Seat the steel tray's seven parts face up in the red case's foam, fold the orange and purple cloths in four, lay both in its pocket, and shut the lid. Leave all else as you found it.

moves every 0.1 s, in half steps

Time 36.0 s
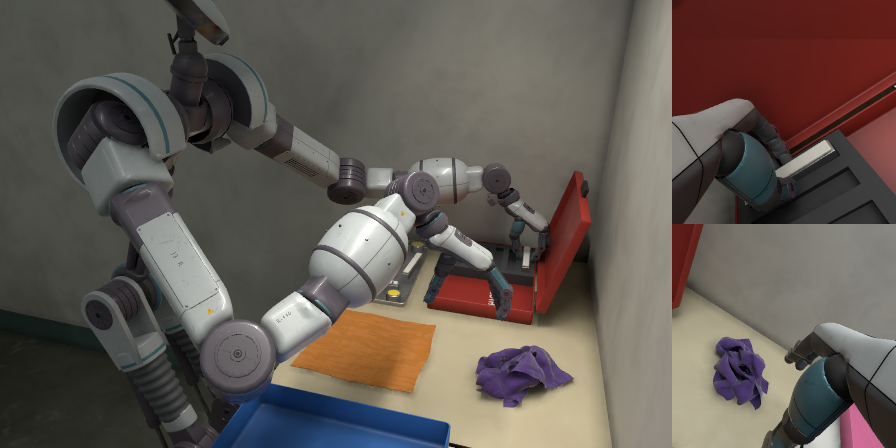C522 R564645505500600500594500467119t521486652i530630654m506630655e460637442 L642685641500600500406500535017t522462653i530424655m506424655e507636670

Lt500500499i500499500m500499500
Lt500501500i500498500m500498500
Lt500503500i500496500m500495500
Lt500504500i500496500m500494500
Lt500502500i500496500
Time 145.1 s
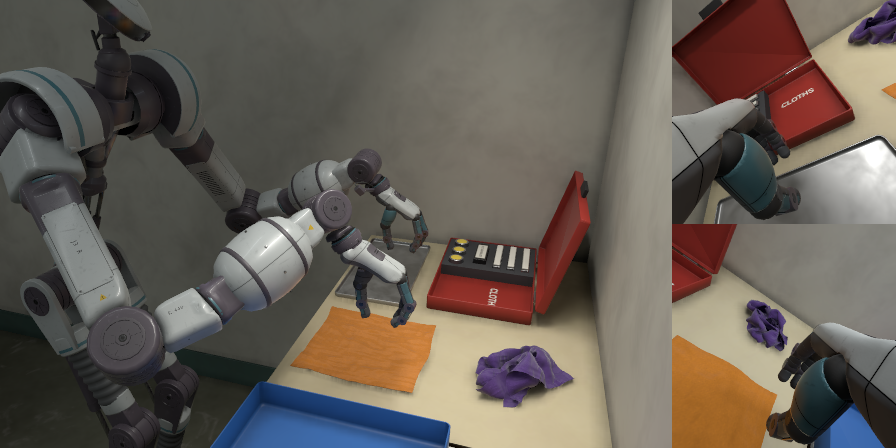C522 R524659515500600500595500467048t521523654i530591655m506591654e411640457 L546671627500600500402500520044t521474653i530410655m506410654e427664679

R508524491t500501500i500499500m500499500 L504500413500506500500
R508524491t500504500i500497500 L505500415499506498500
R507526489t500499500i500502500 L507500414499506498500
R505524490t500501500 L507500414
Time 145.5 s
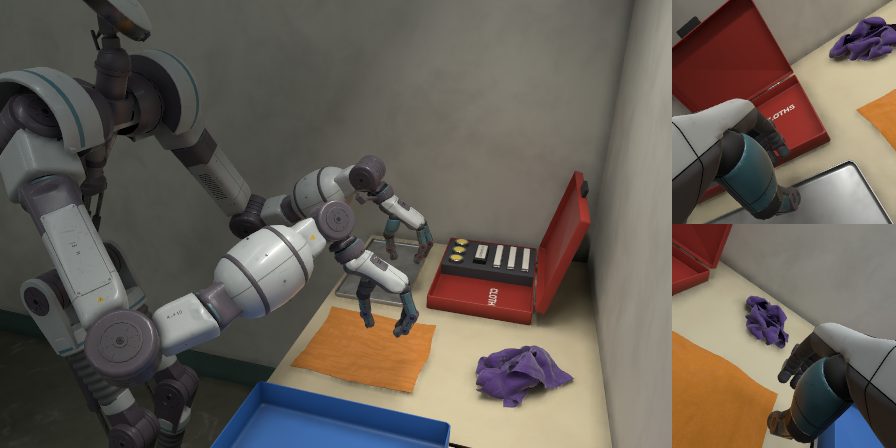C522 R525663513500600500595500467043t522526653i530589655m506590654e409641457 L547671610500600500403500524044t521474653i530410655m506410654e432666670

R508526491t500499500 L506502410500506500500
R508526491 L504506406500506500500
R509526489e496500495 L503510403500506500500
R509524489 L503514401498506501500
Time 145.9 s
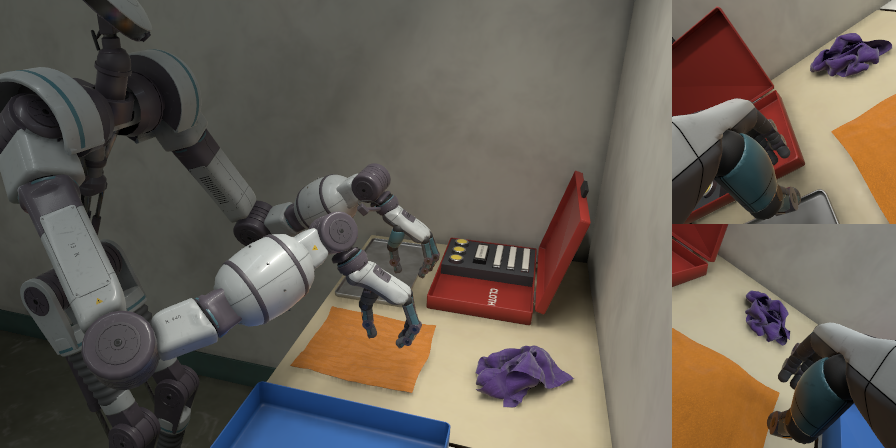C522 R527669511500600500595500467044t522525653i530590654m506590654e408642457 L548672591500600501404500527044t521474653i530410655m506410654e438667659

R508526487 L503520403498508501500
R507532489 L504520406
R508534491 L503526415500506500500
R508538493 L503528424
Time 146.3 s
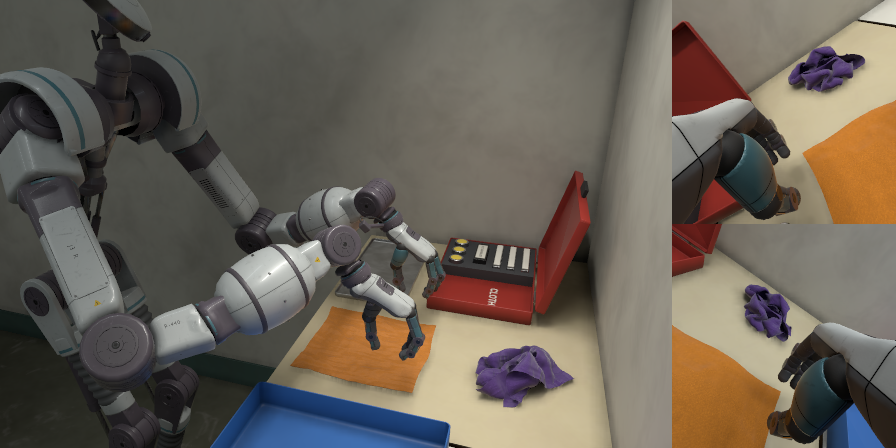C522 R528675509500600500595500467044t521525653i530590654m506590654e407643457 L548677573499600500405499532044t521474653i530410655m506410654e441668647

R508544493 L506534439499504498500
R506548494 L508538451
R506550494 L508544470
R505548496 L504548480
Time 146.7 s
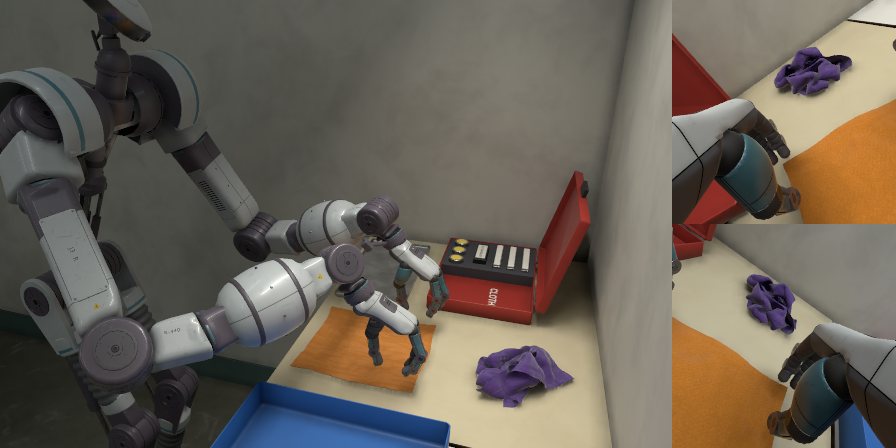C522 R530685508500600500595500468044t521525653i530590654m506590654e405645459 L550685564500600500406500533044t521474653i530410655m506410654e442669640

R504540499e495506504 L503540491
R502524499 L503526497
R501508497 L502510499
hold
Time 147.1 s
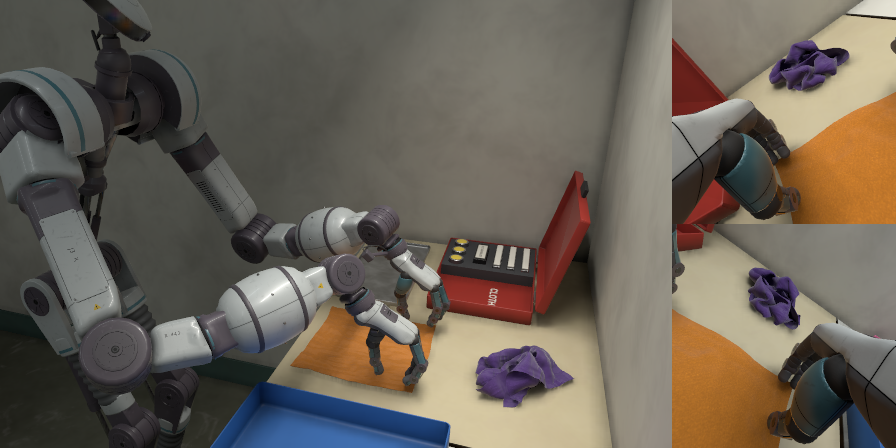C522 R530689507500600500595500467044t522525653i530590654m506590654e404646459 L550689563500600500406500533044t521474653i530410655m506410654e440670639

hold
R500500500
hold
R500504500 L501504502
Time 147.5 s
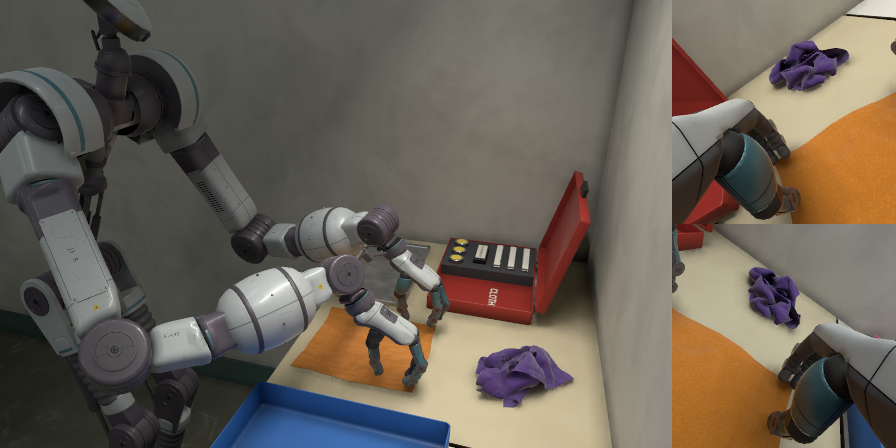C522 R530689507500600500595500467044t521525653i530590654m506590654e404646459 L550689563500600500406500533044t521474653i530410655m506410654e440670639

R500508500 L501508502
R500512500 L501514502
R500512500 L500514500
R500510500 L500512500
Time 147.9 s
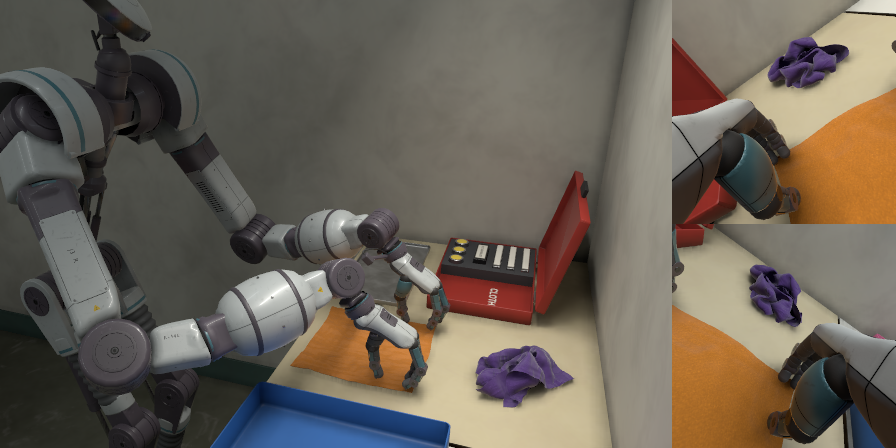C522 R530692507500600500595500468044t522525653i530590654m506590654e404647460 L550692563500600500406500533044t521474653i530410655m506410654e439670640

hold
L500502500
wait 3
R502502499 L500502500
R502506499 L500506500
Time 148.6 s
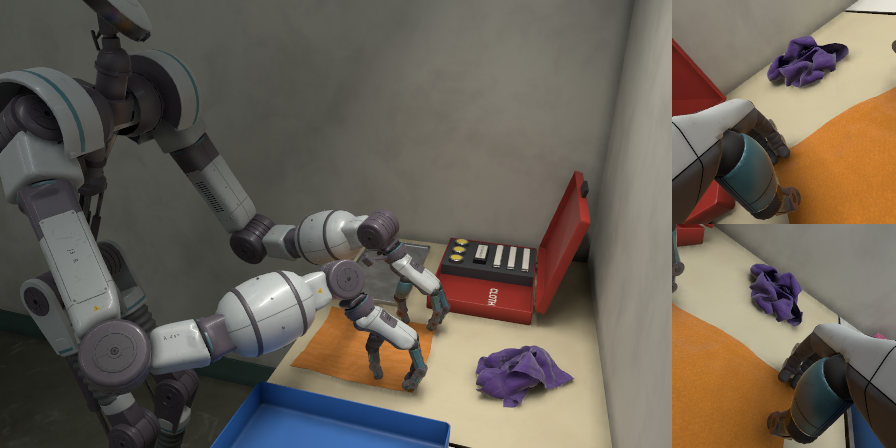C522 R530692507500600500595500467044t521525653i530590654m506590654e404647460 L550692563500600500406500533044t521474653i530410655m506410654e439670640

R500508500 L500508500
R498508501 L500508500
R500506500 L500506500
R500508500 L500508500
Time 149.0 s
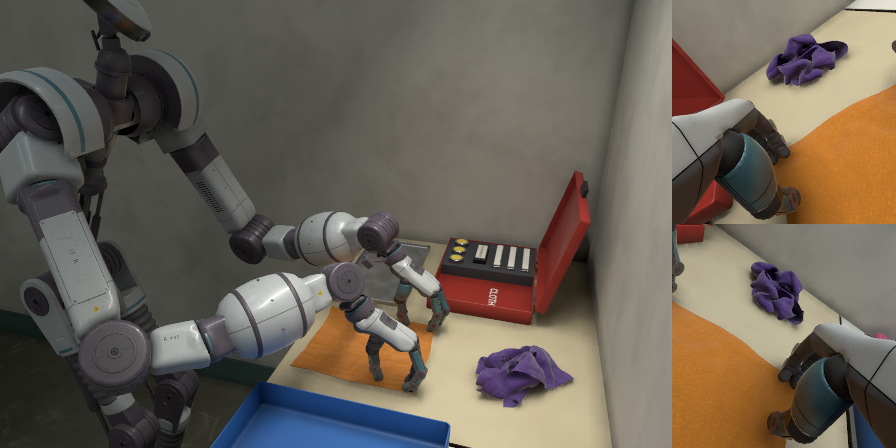C522 R530693507500600500595500467044t521525653i530590654m506590654e403648460 L550694563500600500406500533044t521474653i530410655m506410654e438670640

R500510500 L500508500
R500510500t500502500i500499500m500499500 Lt500499500i500502500m500501500
Rt500504500 L500510500501500502500t500497499i500503499
Rt501511498i500494499m500497499 Lt501490499i500508499m500503500
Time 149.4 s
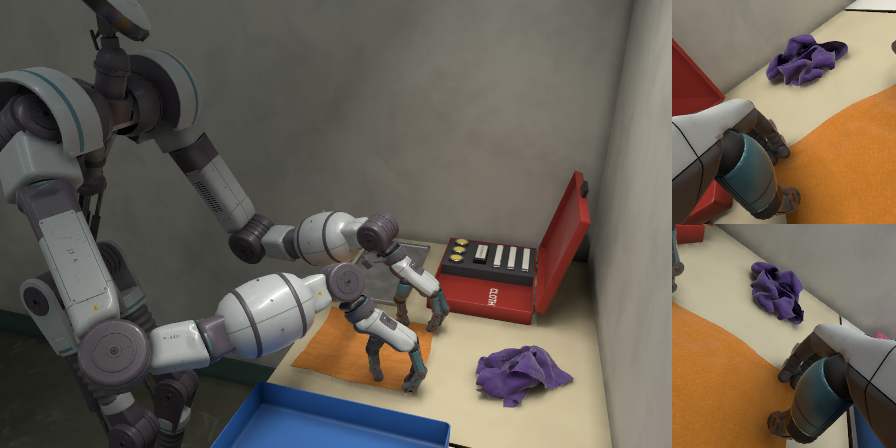C522 R530694507500600500595500468043t521526653i530589654m506589654e404648461 L550694563500600500406500533043t521473653i530410655m506410654e438670640

Rt501518496i500490498m500495498 L500508500t501484497i500511498m500504499
Rt502520495i500488497m500493498 Lt502482496i500512497m500506498
R500506500t501517496i500489498m500493499 L502506499t501482495i500512497m500507498
Rt501511498i500491499m500494500 Lt501491498i500507499m500505500
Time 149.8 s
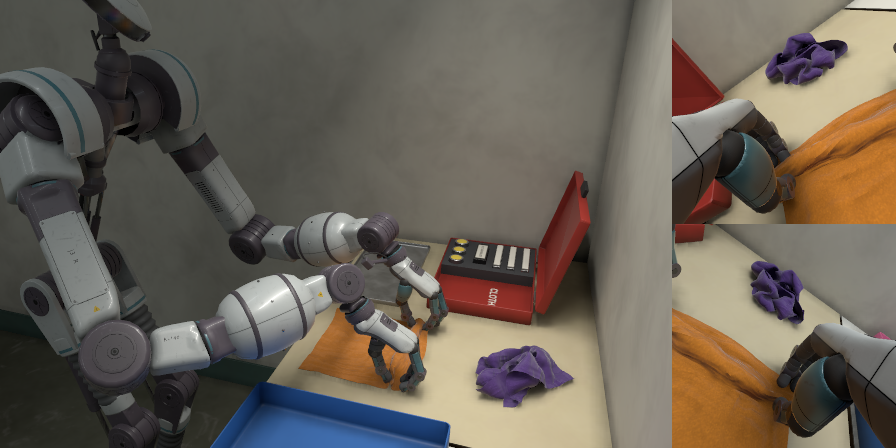C522 R531694507500600500595500467014t523546649i530578652m506582652e403648461 L550694563500600500406500533014t523455649i530423652m506417652e438671640

R500504500m500496500 Lt500497500
Rt500500501i500498500m500497501 L500504500t499504502i500500501
R500506500t499496502i500500501 Lt499506502i500499501m500500501
R500506500t499494502i500502501 L500506500t499506503i500498502
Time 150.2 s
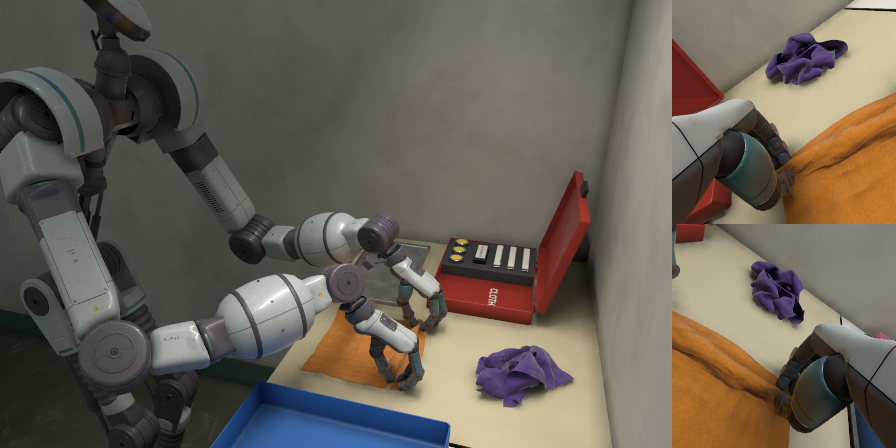C522 R531694507500600500595500467006t523549649i530574652m506578652e403648461 L550694563500600500406500533010t522454650i530427652m506420652e438671639

R500508500t499493502m500500501 Lt499506503i500497502m500500502
Rt499495502i500503501 Lt500505502i500496502
Rt499495502i500504502 Li500497501
Rt499495502m500501502 Lt500503501m499501501
Rt499494501i500504501m500502501 Lt500504501i500497501m499500501
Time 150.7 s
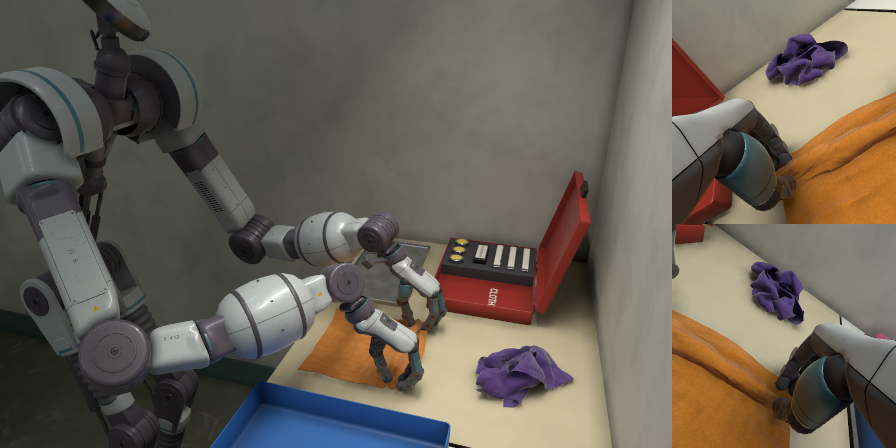C522 R531694507501600500595499467012t522544651i530575653m506577653e403648461 L550694563500600500406500533015t522458652i530425654m506421654e439670639

Rt499492502i500506501m500504501 Lt499506501i500494501m500497500
Rt499490502i500507501m500506501 Lt499508501i500493501m500496500
R500508500i500507501 L501508502t500508501i500493501m500495501
Rt500490501i500506501m500505501 Lt500508501i500493501
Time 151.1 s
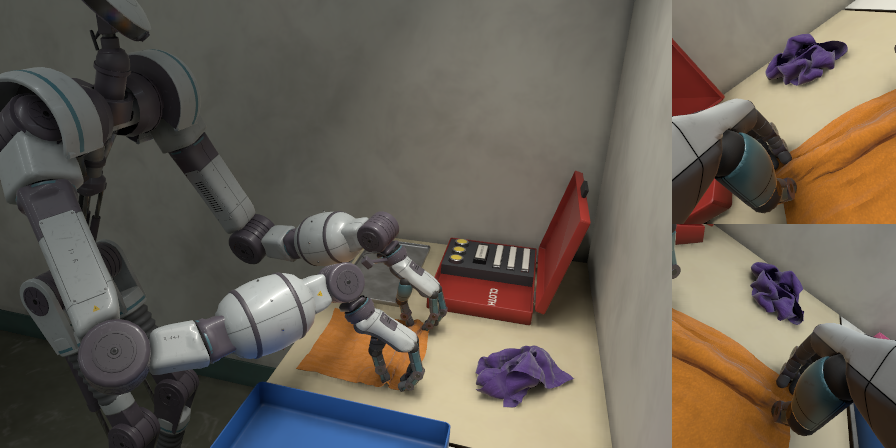C522 R530694507501600500595500467022t521539652i530581654m506581654e404648461 L550694563500600500406500533023t521463652i530421654m506418654e439670639

Rt500490501 Lt500507501i500494501m500497501
R499508498t500491501i500503501m499503501 L502508499t500506501i500494501
Rt500498501i500501501m499500501 L502506499t500501501i500499501m500501501
Rt500504500i500499500 Lt500494499i500503499m500502499
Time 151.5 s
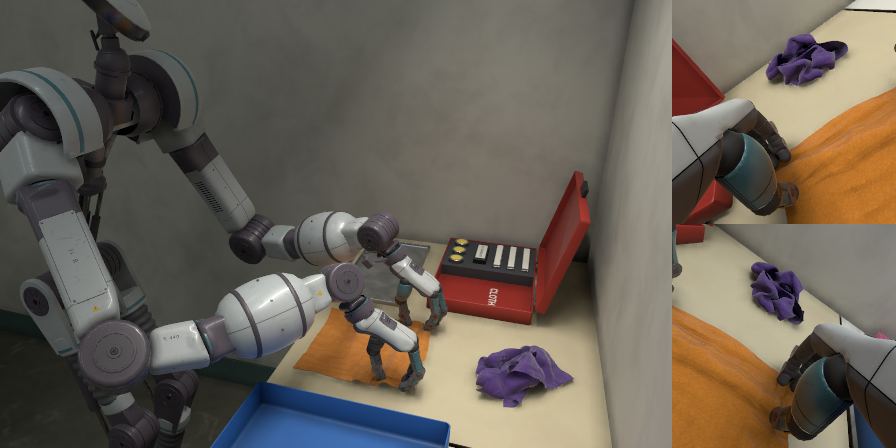C522 R530694507500600500595500468032t521531653i530583655m506583654e403648461 L550694563500600500406500533031t521468653i530417655m506417655e439670639

Rt501514497i500493498m500497499 L500508500t501487497i500508498m500504498
Rt502522495i500488497m501494498 Lt502482496i500512497m500506498
R500508500t502522494i500487496m501493498 Lt502484496i500510498
Rt502518494i500488496m501493498 Lt502481493i500512496m500506498
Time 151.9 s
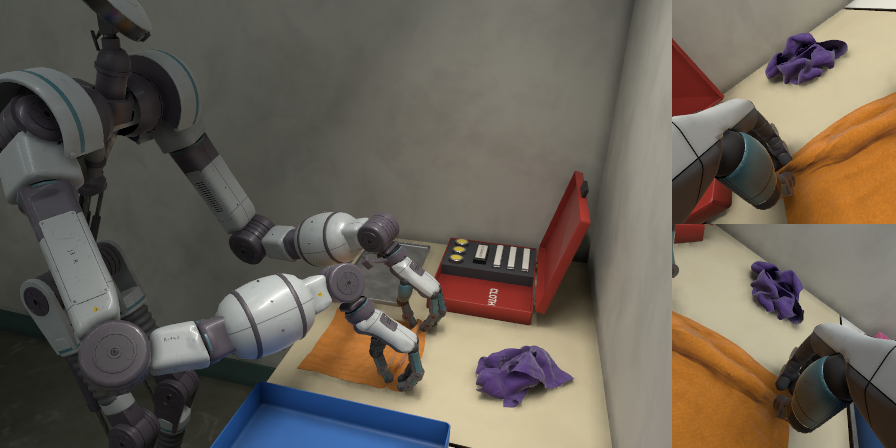C522 R530694507500600500595500467004t523550649i530573652m506577652e403648461 L550694563500600500406500533006t523452650i530428652m506423653e438671639

Rt501509497i500493498 L500504500t501489496i500508498m500505499
R500506500t500500501i500498500m500498500 L500506500t500497499i500503499m500502500
Rt499495502i500501501m499501501 Lt499502501i500501500m500499501
R500508500t499493503i500502501m499501502 Lt499503502i500500501m500498502
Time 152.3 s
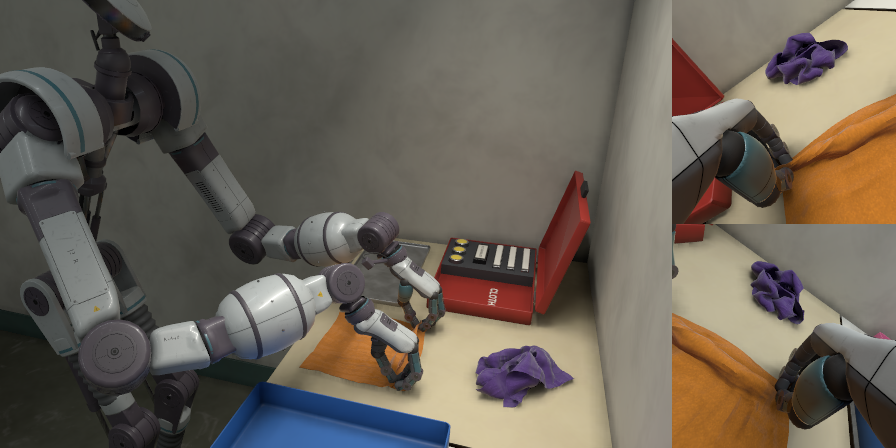C522 R531694507500600500595500467000t523555648i530570652m506574652e403648461 L550694563500600500406500533000t523448649i530429652m506427652e438671639

Rt499492503i500502501 L500508500t499505503i500498502
Rt499492503i500503502m500502502 Lt499506502
Li500497501
Rt499492502i500503501 Lt500505502i500496501m500498501
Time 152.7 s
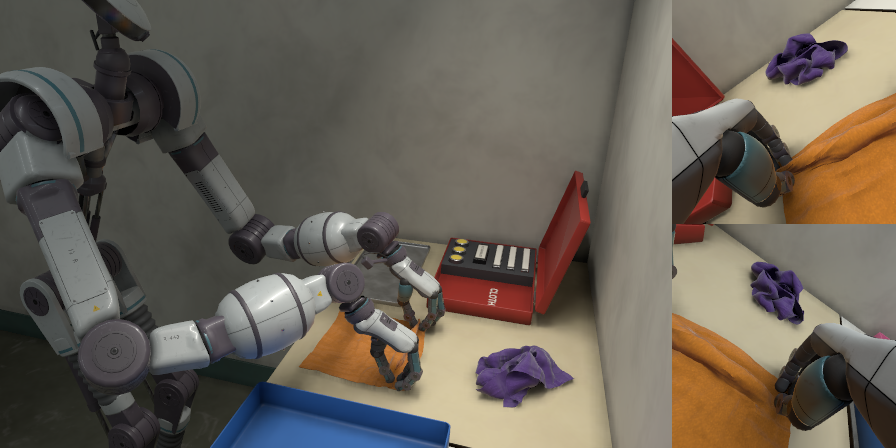C522 R530694507501600500595499467003t522549650i530572653m506574653e403648461 L550694563500600500406500533005t522453651i530429653m506426653e438670639

Rt500492502i500503501 Lt500505502m500499501
Rt500492502 Lt500506502i500496501
Rt500494502m500501501 L502508499t500505502i500498501
Rt500496502i500501501 Lt500502501
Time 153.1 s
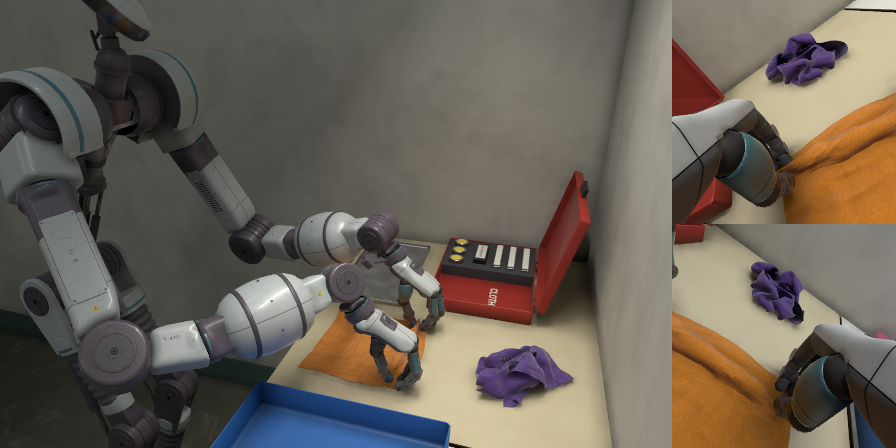C522 R530694507501600500595500467006t522547651i530573654m506574653e403648461 L550694563500600500406500533008t522454652i530427654m506425654e439670639

R500508500t501505499i500496499m500498500 Lt500495498i500503499m500501499
Rt502514496i500490497m500495499 L500508500t501488496i500508497m500504498
Rt502519493i499486495m500493497 Lt502485495i500509497m500505498
Rt502518493i499488495m500494497 Lt502480493i499512496m500507498
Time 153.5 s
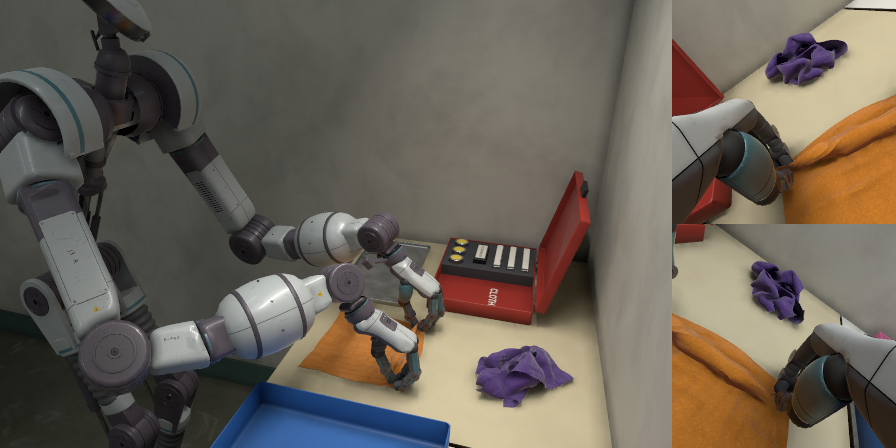C522 R530694507500600500595500468000t522555649i530568652m506569652e403648461 L550694563500600500406500533000t522449650i530430652m506429652e439671639

Rt502517493i499487495m500494498 Lt503475489i499516494m500507498
R499506498t503518492i500486494 Lt504473487i499518492m500507497
Li500519492m501505498
R499508498t504516494i500486495 L503508501t503476489i500518493
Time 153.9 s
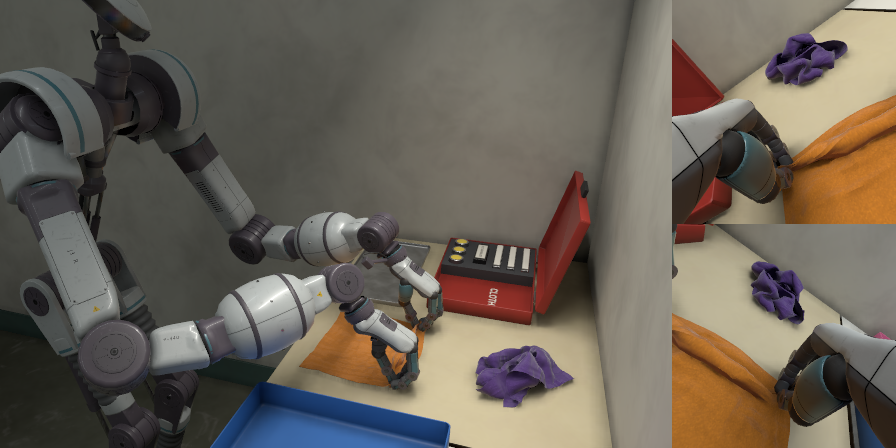C522 R530694507500600500595500468000t521557649i530568652m506565651e403648461 L550694563500600500406500533000t522448650i530429653m506434651e438671639

Rt503513495i499488496 Lt503478491i499517494m501503500
R500510500t503511496i499489496m500499500 L500508500t502480492i498515495m500502500
Rt503514494i499487495m501498500 Lt502476490i498518493m500503499
Rt505524489i500481492m501494498 Lt504471486i499522491m500505498
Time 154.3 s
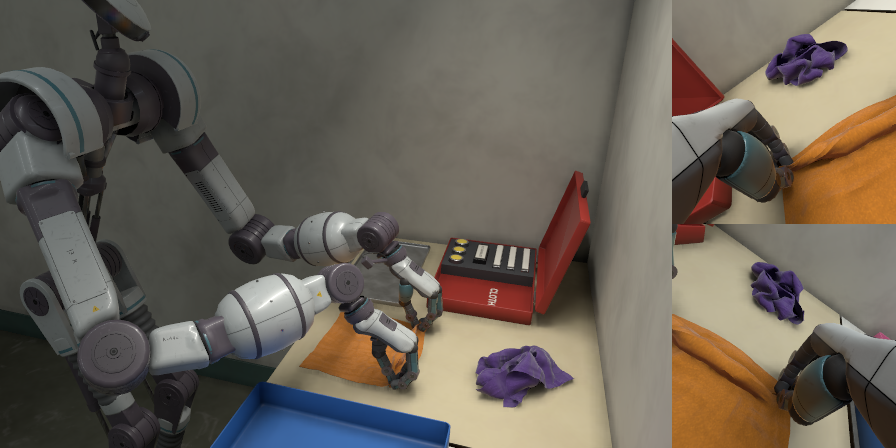C522 R530694508501600500595499468000t521556649i529568653m506565652e403648461 L550694563500600499406500533000t522448651i529429654m506434651e438670639

R499510498t505525487i500480491 Lt504470485m500506497
Ri499479491m500494497 Li500523490
R501508502t504525488 Lt505469485
R500508500499500503500
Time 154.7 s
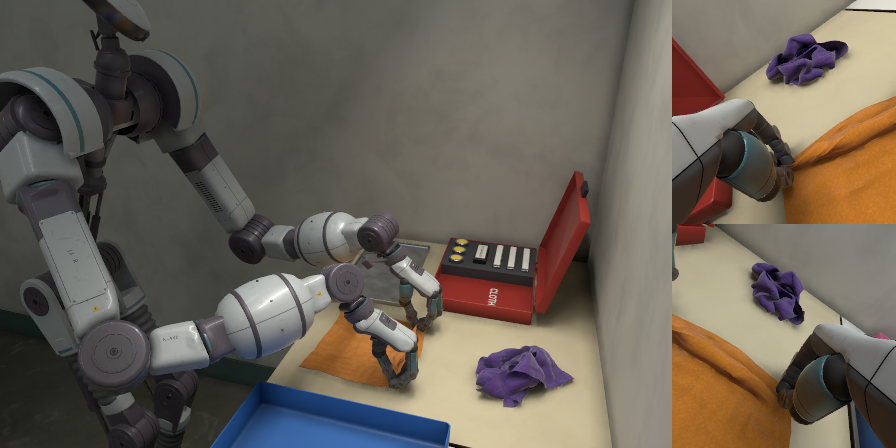C522 R530694508501600500595499468000t519557649i526568653m506563651e403648461 L550694563500600499406500533000t523447651i532430654m506435651e438671640

Rt506525487i503478490 L500508500
R501510496t507526487i503477490m501494498 Lm500506498
hold
Rt506526487m501494497 Lt503469485i496523490
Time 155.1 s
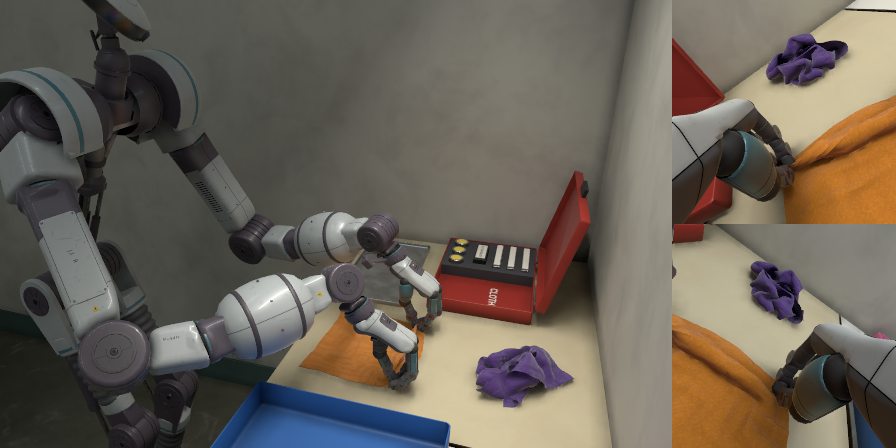C522 R530694507500600500595500467000t522558649i534566653m507562652e403648461 L550694563500600500406500533000t523447651i532430654m506436651e438671640

Rm500494497
Li498524490
Rt504525487m500494497
hold
L503506501m501506497
R499504503 L501504502t506467484i504525489
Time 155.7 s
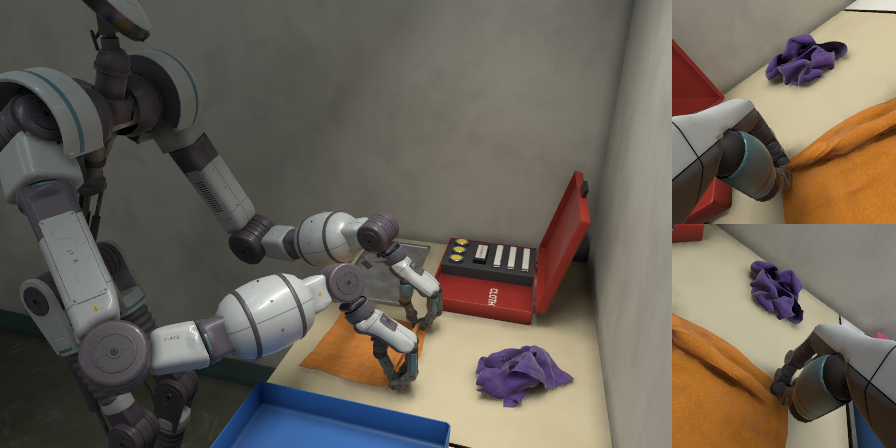C522 R530694507500600500595500467000t521560649i535565653m506562652e403648461 L550694563500600499406500533000t520448651i525430654m505436652e438671639

R499496503 L501496502
R499486503 L499486503
R499476503m501493497 L498474501m501507497
R496468501 L496468501
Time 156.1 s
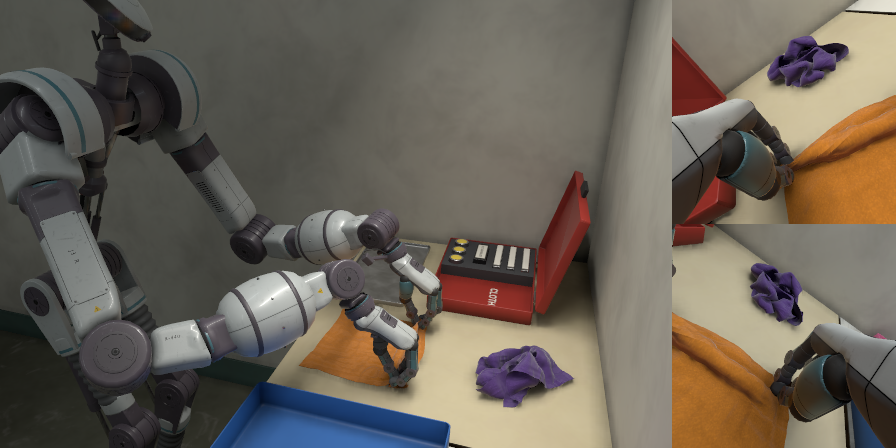C522 R530691508500600500595500467000t521560649i535565653m506562652e404648460 L550691563500600500406500533000t523447651i531429654m506436652e439670640

R492468502499500498500 L492470502499500498500
R490470503499500496500 L490470503499498496500
R489478504498500494500 L489478504498498494500
L494488502
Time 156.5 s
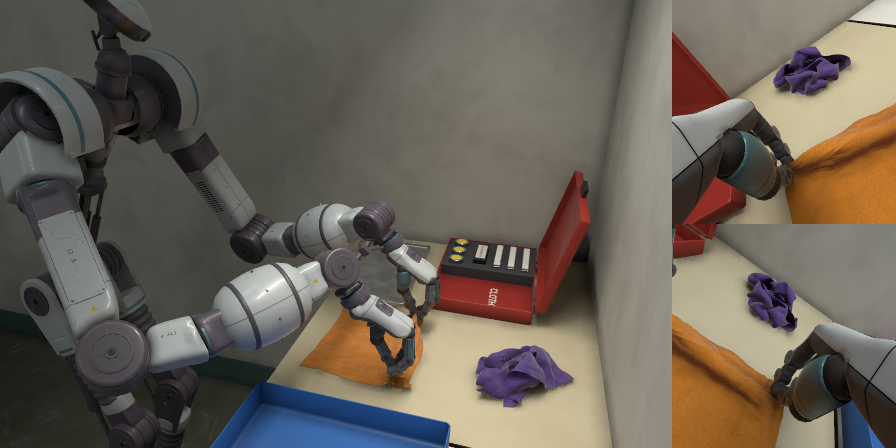C522 R529685508503600499595497467000t521560649i535565653m506563652e403647459 L548685563503600499405503532000t523447652i531429654m506436652e439670640

hold
hold
R502502499t504520490i494483492m500494497
R500500500t502513494i495488495m500497499 L500500500
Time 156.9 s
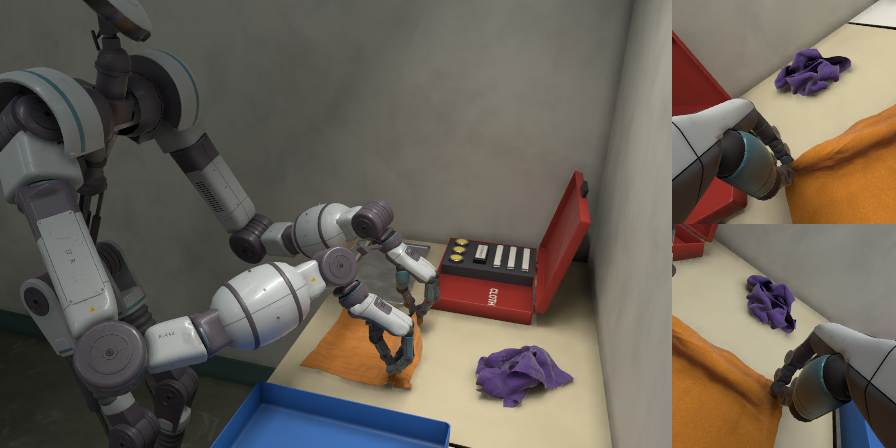C522 R528685508503600499595497467000t521560649i534565653m506563652e402647459 L548685564503600499405503532000t523447652i531429654m506436652e438671641

Rt501508496i497491497m499499500
Rt501501498i500495498m499504501
Rt500481502i500511501m499512501
R501504502501500502500t499464503i500524502m499525503
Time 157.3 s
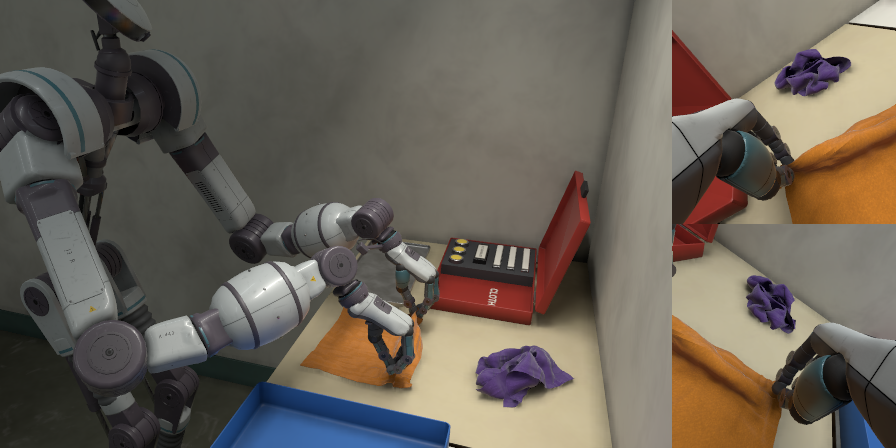C522 R528685508503600499595497468000t520557649i532567654m505566653e402647459 L548684564503600499405503532000t523447652i531429654m506436652e438670641

Rt499461503i501527502m499529503
R501504504501500504500t500474502i499521501m500522502
R501506504501500504500m501511500
R501508504501500504500t501497500i498504499
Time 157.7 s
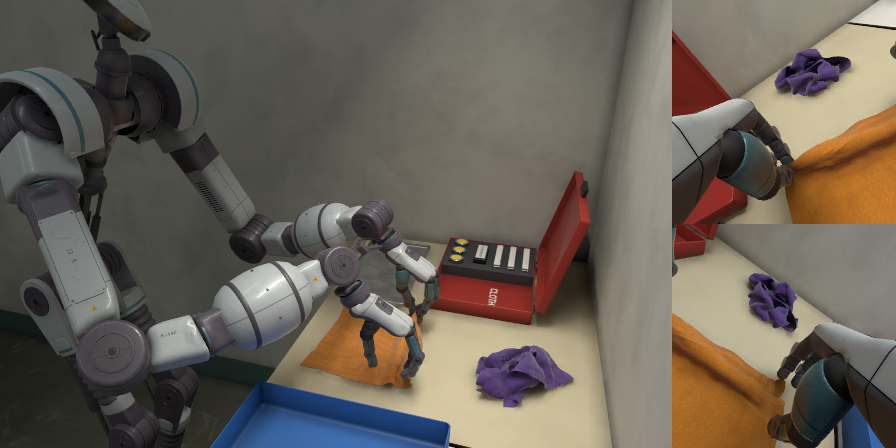C522 R528685509501600500595499468056t520519652i532596656m505595656e404647459 L548684564503600499405503532000t523447652i531429654m506436652e438670641

R499508503t501500500
R498508501i499500499m500500499
R498510501t501501501i499499500
R500512500
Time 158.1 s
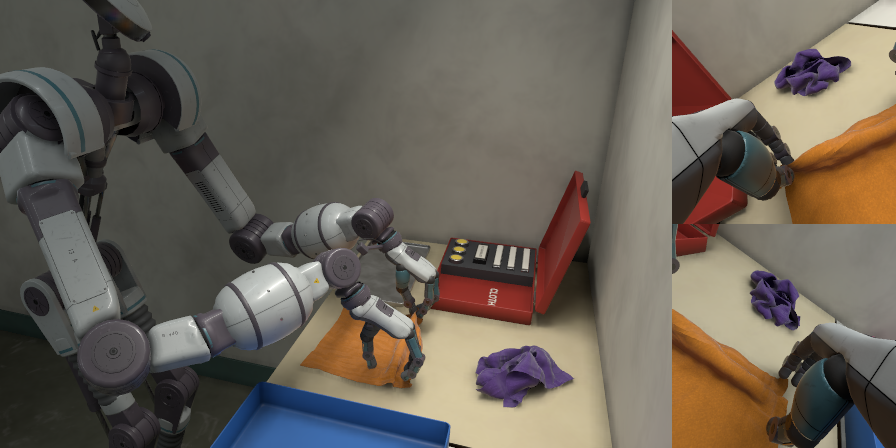C522 R528687509500600500595500468056t521519652i530596655m505596655e403647460 L548685564503600499405503532000t523447652i531429654m506436652e438670641

R500512500t501501501m501500500
R500512500
R498512501
R498512501
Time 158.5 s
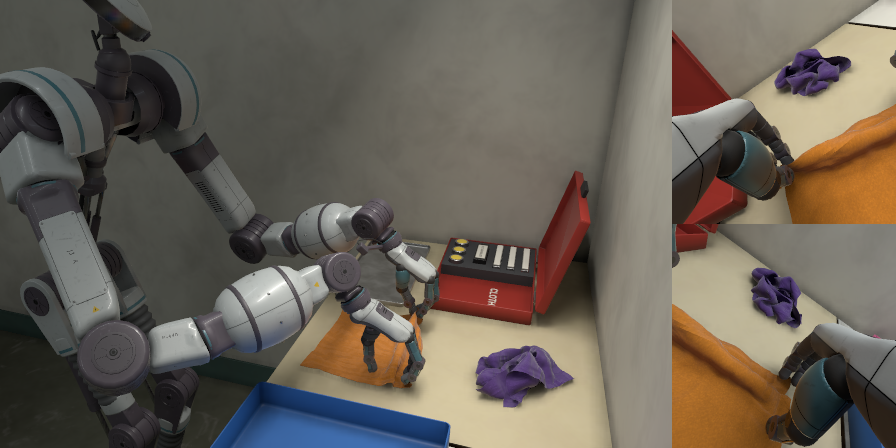C522 R528689509500600500595500467055t521520653i530596655m506596655e403648460 L548685564503600499405503532000t523447652i531429654m506436652e438670641

R500512500
R500508500
R501506502
hold
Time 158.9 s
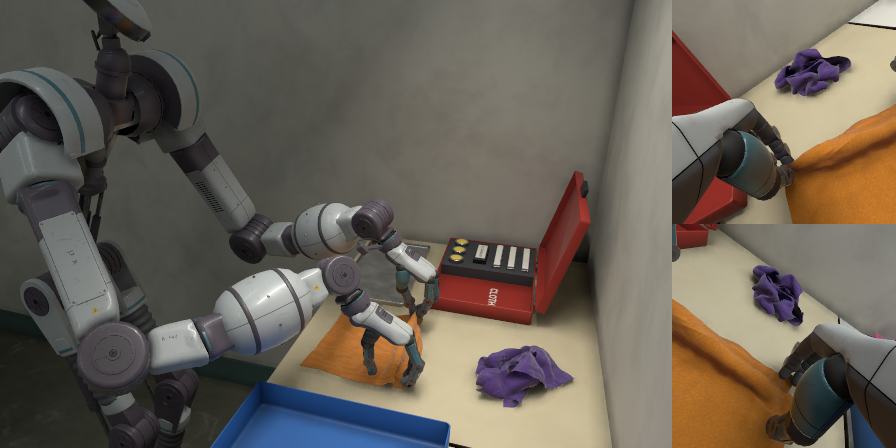C522 R528691509500600500595500467055t521520653i530596655m506596655e403649461 L548685564503600499405503532000t523447652i531429654m506436652e438670641

hold
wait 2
R499504498
R499506498
R500508500
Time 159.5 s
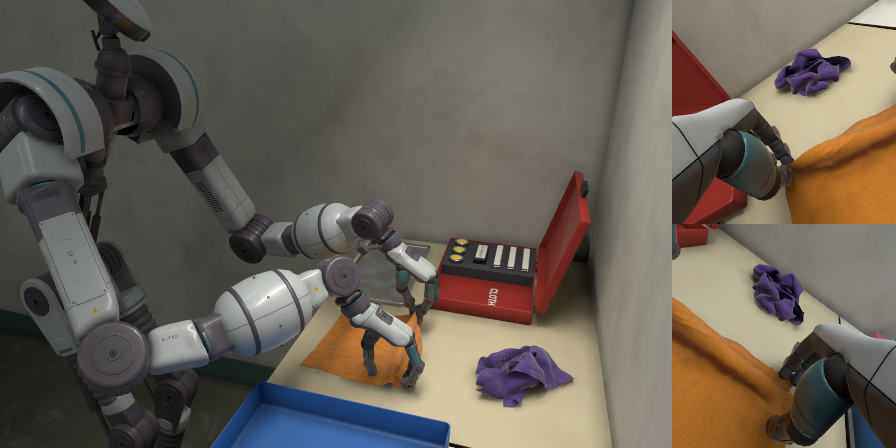C522 R528692509500600500595500467055t521520653i530596655m506596655e402649461 L548685564503600499405503532000t523447652i531429654m506436652e438670641

R500508500
R500508500
R500508500
R500506500
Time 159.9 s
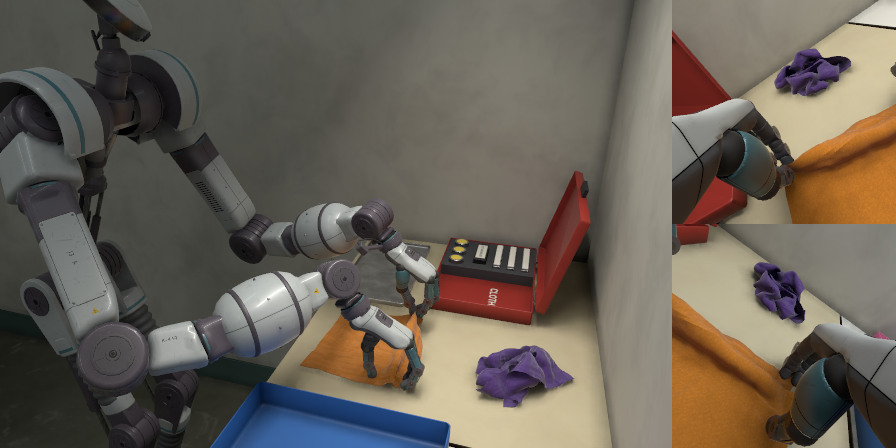C522 R528693509500600500595500467055t521520653i530596655m506596655e402649461 L548685564503600499405503532000t523447652i531429654m506436652e438670641

R500508500t500502500i500498500m500498500
R500508500t500505499i500495499
Rt501512498i500491498m500496499
R500508500t501517498i500488498m500495499
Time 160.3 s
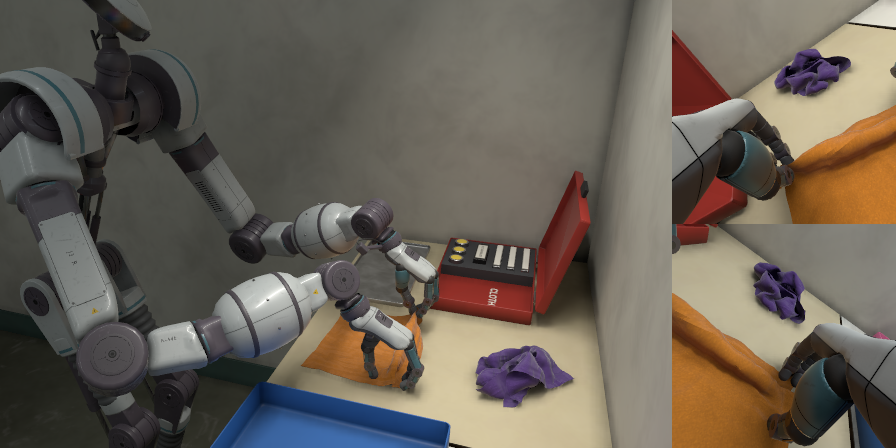C522 R528694509501600500595499467047t521525653i530591654m506594654e402650462 L548685564503600499405503532000t523447652i531429654m506436652e438670641

Rt501516498i500489499m500494499
Rm500495499
Ri500495500m500495500
R498506501t500499500i500498500
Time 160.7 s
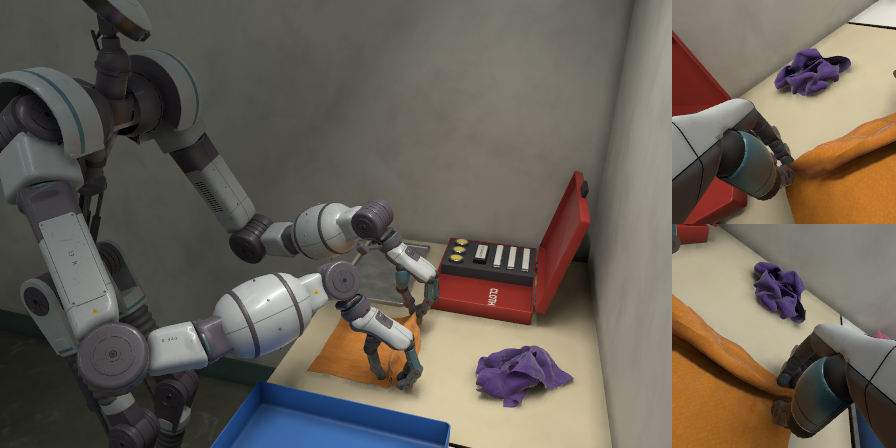C522 R528694509501600500595499467023t522540651i530581653m506587653e402650462 L548685564503600499405503532000t523447652i531429654m506436652e438670641

Rt499497501
Rt499495502i500503501m500500501
R500508500501500502500t499494502i500505501
Rt499493502i500506502
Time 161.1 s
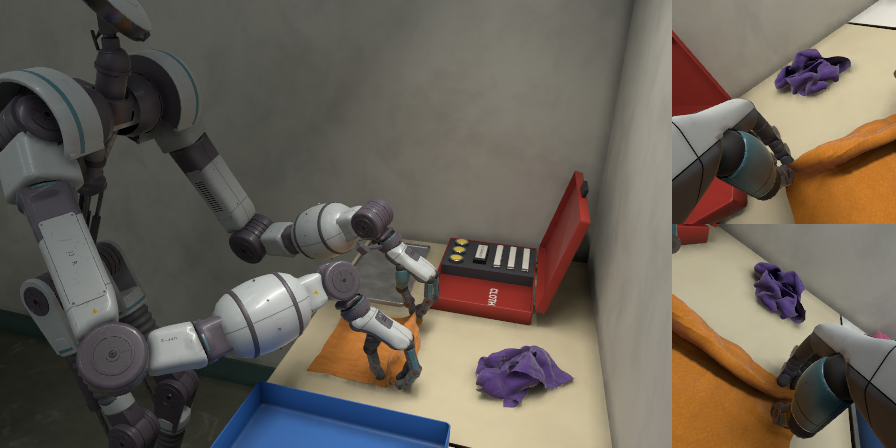C522 R528694509501600500595499467026t522537652i530581653m506585654e402650462 L548684564503600499405503532000t523447652i531429654m506436652e438670641

Rt499495501i500503501m500500501
R497508499i500502501m500499501
R497508499t500499501i500500501
Ri500501500m499500500
Rt501507499i500496499m500498499
